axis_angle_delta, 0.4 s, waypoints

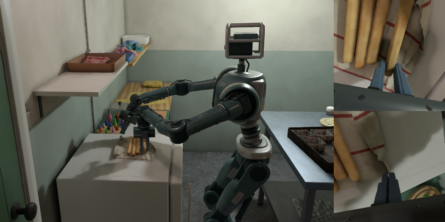R 684 -79 40, 39 19 -90, 92 4 40, 2. L 512 126 34, 0 0 -100, -98 -21 0, 18. Base. Camera 203 1672 773, 12 -94 -32, -99 -12 0

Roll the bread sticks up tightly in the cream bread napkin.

right position: 0.0 0.0 0.0; gripper: 0.4
left position: 0.1 0.0 0.9; rotation: -0.10 0.06 -0.99 0.6; gripper: 1.7
base: 0.0 0.0 0.0
